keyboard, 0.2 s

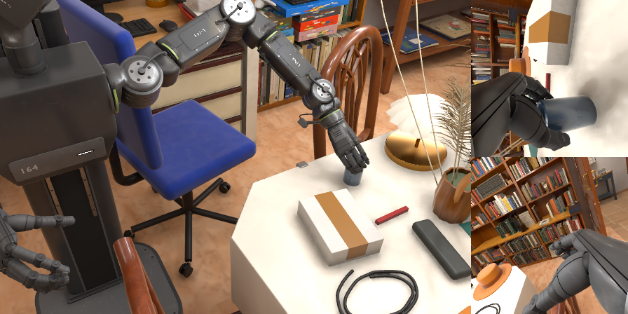R -239 481 387, 91 39 18, 21 -6 -98, 81, tips 13 -10 103, 18 89 104, 3 90 105, -11 90 102, -24 88 86. L 309 738 865, 61 79 -1, 1 0 100, 49, tips 13 -7 105, 17 -69 106, 3 -68 105, -10 -66 102, -23 -70 91. Camera 1568, 0 64 77, 100 0 0

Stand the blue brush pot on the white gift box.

L> x4 thumb 0 -2 0 ring 0 3 0 little 0 5 0
